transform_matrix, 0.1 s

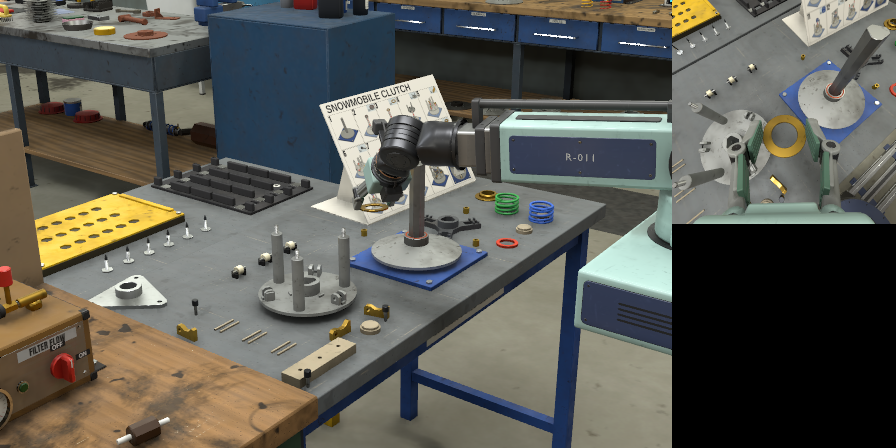R 653 12 197, 59 -42 -69, -59 -81 -1, 53. Base. Camera -334 1342 795, 59 -72 -36, -78 -62 -2
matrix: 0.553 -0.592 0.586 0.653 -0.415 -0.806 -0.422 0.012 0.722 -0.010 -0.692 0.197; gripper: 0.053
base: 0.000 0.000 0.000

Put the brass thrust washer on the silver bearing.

matrix: 0.453 -0.735 0.504 0.664 -0.487 -0.678 -0.551 -0.069 0.747 0.004 -0.665 0.228; gripper: 0.043
